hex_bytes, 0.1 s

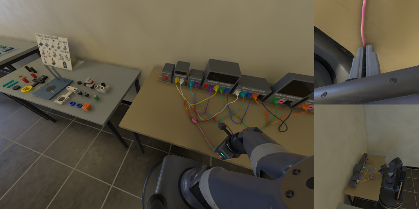R 303 569 145, -9 99 11, 79 0 61, 3. Base. Camera 593, 0 79 61, 100 0 0

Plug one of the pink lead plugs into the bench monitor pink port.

7F9803820800800800FFF800800800
